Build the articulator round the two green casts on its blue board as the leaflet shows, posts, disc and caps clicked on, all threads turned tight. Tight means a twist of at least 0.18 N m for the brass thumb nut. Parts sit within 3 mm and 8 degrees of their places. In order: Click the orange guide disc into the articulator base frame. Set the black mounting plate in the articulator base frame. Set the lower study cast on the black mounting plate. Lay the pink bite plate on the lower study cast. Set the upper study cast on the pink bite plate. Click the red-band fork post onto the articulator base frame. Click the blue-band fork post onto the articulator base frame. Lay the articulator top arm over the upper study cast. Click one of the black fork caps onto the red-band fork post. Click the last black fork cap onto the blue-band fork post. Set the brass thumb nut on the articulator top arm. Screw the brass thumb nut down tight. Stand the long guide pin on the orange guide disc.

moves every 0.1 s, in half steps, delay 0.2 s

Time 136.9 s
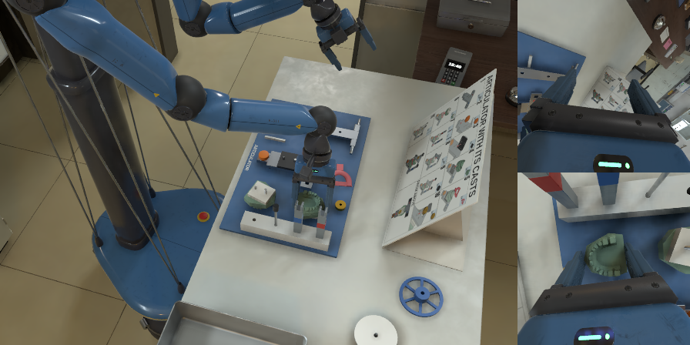C552 R526780444493592461402500518071e455701462 L561738538557582491582444511094e453718556

hold
R500500500500500500490
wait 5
R499472503501508497500
R497446510503518492500
R493440520508542482500
R490448528513564473500
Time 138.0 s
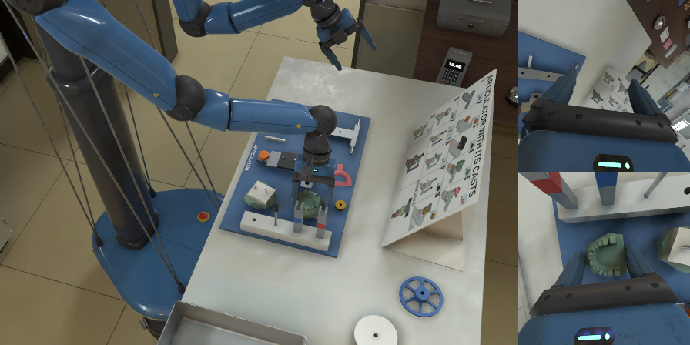C552 R526776445493592462403502523071e452702462 L561738538557582491582444511094e453718556

R489462532514574471500
R487478533516576474500
R489488532517576478500
R492492533516578481500
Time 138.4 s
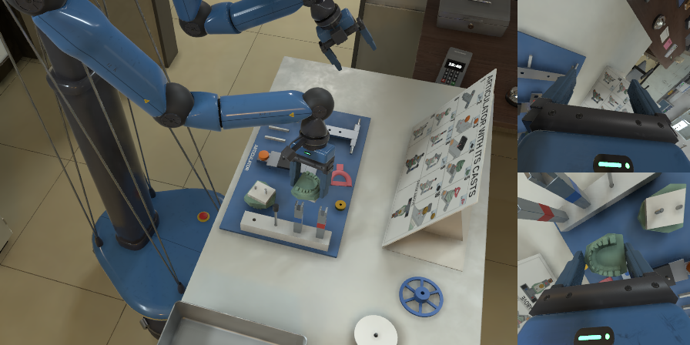C552 R524766451496596474426515566071e446706461 L561738538557582491582444511094e453718556

R490496534517578483500
R489496532517578484500
R489498532519580488500
R487500533520580492500
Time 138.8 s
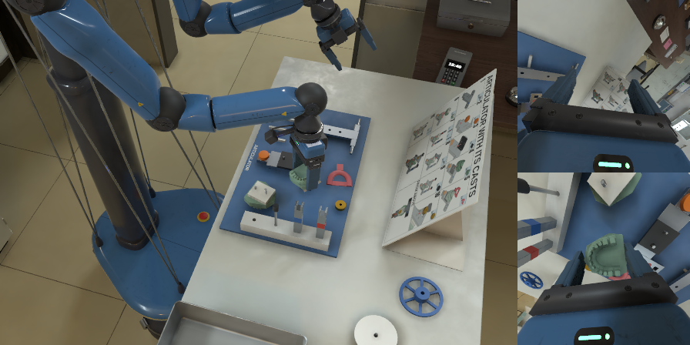C552 R522765459499599488479512597071e442709461 L561738538557582491582444511094e453718556

R489498532521580494500
R489498532522580496500
R489498532522578500500
R489500532523578504500
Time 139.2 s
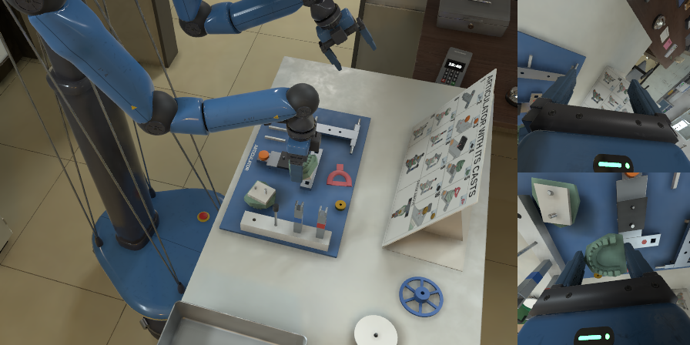C552 R520765466503600503540496592071e437711460 L561738538557582491582444511094e453718556

R490500534524578506500
R489500532523578508500
R487502533524578512500
R490504534525576514500
